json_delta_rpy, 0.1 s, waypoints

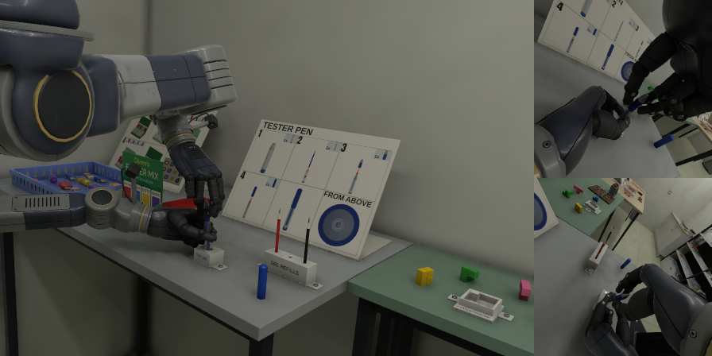R 520 6 972, 6 -6 -100, -9 -99 6, 13, tips 16 32 124, 24 61 126, 6 60 125, -10 42 56, -22 41 52. L 522 -11 918, 10 -96 -26, -99 -10 0, 0, tips 18 -44 121, 18 -48 122, 7 -45 62, -10 -43 55, -22 -42 51. Base. Camera -91 -660 1248, 75 63 -22, 65 -75 8

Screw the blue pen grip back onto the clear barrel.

{"right": {"position": {"x": -1.2, "y": 0.8, "z": -0.8}, "rotation": {"roll": -1.5, "pitch": 2.5, "yaw": 36.4}, "grip": 0.15, "thumb": {"thumb_x": 0.1, "thumb_y": -0.4, "thumb_z": 0.1}, "index": {"index_x": 0.0, "index_y": -0.3, "index_z": 0.0}, "middle": {"middle_x": 0.0, "middle_y": 1.7, "middle_z": 0.0}, "ring": {"ring_x": 0.0, "ring_y": -1.2, "ring_z": 5.8}, "little": {"little_x": 0.9, "little_y": -2.6, "little_z": 5.7}}, "left": {"position": {"x": 3.8, "y": 12.9, "z": -0.8}, "rotation": {"roll": 0.3, "pitch": 0.0, "yaw": 1.2}, "thumb": {"thumb_x": 2.9, "thumb_y": -28.5, "thumb_z": -16.6}, "index": {"index_x": 6.2, "index_y": 26.2, "index_z": -17.7}, "middle": {"middle_x": 0.0, "middle_y": 0.0, "middle_z": -0.1}, "ring": {"ring_x": -0.1, "ring_y": -0.3, "ring_z": -0.3}, "little": {"little_x": 0.6, "little_y": 0.7, "little_z": 0.1}}, "base": {"forward": 0.1, "left": 0.0, "turn_left": 0.0}}
